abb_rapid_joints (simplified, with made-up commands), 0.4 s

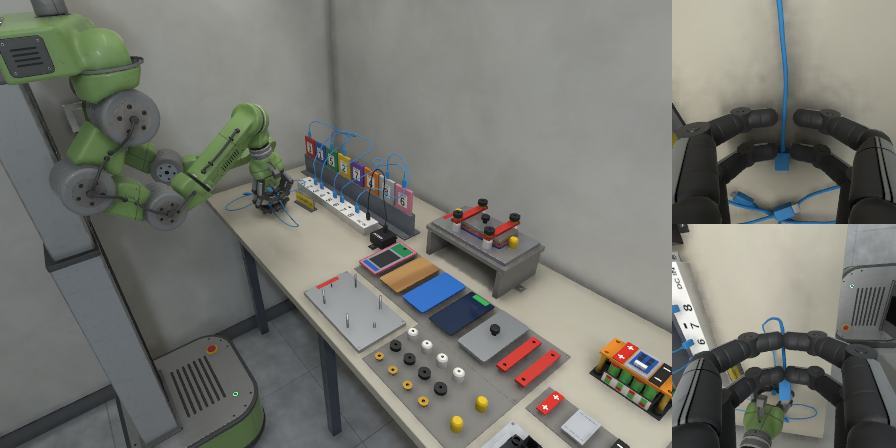R joints -9 -46 85 84 119 149 -50, 410 -148 983, 17 3 -98, -98 4 -17, 0, tips 19 -7 131, 18 6 131, -18 8 131, -18 -7 131. L joints -16 -6 43 62 137 124 144, 485 84 804, 0 0 -100, -99 14 0, 12, tips 19 15 131, 18 -13 130, -18 -13 130, -18 13 130. Torso joints 734. Base. Camera -10 -1135 1557, 45 71 -54, 83 -56 -5
T_ROB_R: MoveAbsJ [-8.6,-45.6,84.6,84.2,119.1,149.0,-50.2], v10, fine, tool0;
T_ROB_R: g_MoveTo 0.0;
T_ROB_R: Set_thumb [18.9,-6.6,131.5];
T_ROB_R: Set_index [18.4,5.8,131.5];
T_ROB_R: Set_middle [-18.4,7.6,131.1];
T_ROB_R: Set_ring [-18.4,-7.1,131.2];
T_ROB_L: MoveAbsJ [-15.6,-6.2,43.4,62.4,136.9,123.7,144.4], v10, fine, tool0;
T_ROB_L: g_MoveTo 12.1;
T_ROB_L: Set_thumb [18.5,14.9,130.5];
T_ROB_L: Set_index [18.4,-13.3,129.9];
T_ROB_L: Set_middle [-18.4,-13.0,129.9];
T_ROB_L: Set_ring [-18.4,13.4,129.8];
Set_torso [733.6];
Set_base [0.0,0.0,0.0];

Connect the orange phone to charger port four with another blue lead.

T_ROB_R: MoveAbsJ [-8.6,-45.6,84.6,84.1,119.0,149.1,-50.2], v10, fine, tool0;
T_ROB_R: Set_thumb [18.8,2.5,125.1];
T_ROB_R: Set_index [18.4,-8.0,122.5];
T_ROB_R: Set_middle [-18.4,-6.2,122.1];
T_ROB_R: Set_ring [-18.4,6.8,122.3];
T_ROB_L: MoveAbsJ [-15.6,-5.8,42.6,62.2,137.5,122.8,144.9], v20, fine, tool0;
T_ROB_L: g_MoveTo 13.3;
T_ROB_L: Set_thumb [18.5,13.7,130.7];
T_ROB_L: Set_index [18.4,-14.0,130.6];
T_ROB_L: Set_middle [-18.4,-13.7,130.6];
T_ROB_L: Set_ring [-18.4,14.2,130.6];
Set_base [-0.1,0.0,0.0];
